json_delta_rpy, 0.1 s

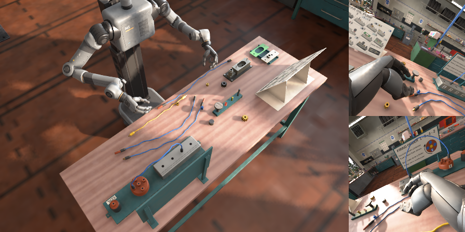R 530 -244 1062, 37 81 -46, 91 -42 -1, 27, tips 17 25 123, 26 69 124, 6 69 125, -13 40 66. L 528 243 1058, 37 -81 -46, -91 -42 1, 27, tips 17 -25 124, 25 -68 124, 6 -69 124, -13 -41 66. Base. Camera 1327 -672 2282, -44 34 -83, 65 76 -3

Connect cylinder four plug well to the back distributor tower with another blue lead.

{"right": {"position": {"x": -1.3, "y": 3.3, "z": -1.4}, "rotation": {"roll": -1.5, "pitch": 0.3, "yaw": 0.0}, "grip": 0.32, "thumb": {"thumb_x": -0.2, "thumb_y": -2.9, "thumb_z": 0.0}, "index": {"index_x": -0.1, "index_y": 1.9, "index_z": -0.5}, "middle": {"middle_x": 0.0, "middle_y": 2.0, "middle_z": 0.0}}, "left": {"position": {"x": -1.0, "y": 5.6, "z": -0.5}, "rotation": {"roll": 1.5, "pitch": 0.2, "yaw": 0.0}, "grip": 0.32, "thumb": {"thumb_x": 0.2, "thumb_y": 1.5, "thumb_z": 0.1}, "index": {"index_x": -0.1, "index_y": -3.1, "index_z": 0.0}, "middle": {"middle_x": 0.0, "middle_y": -1.6, "middle_z": -0.7}}}
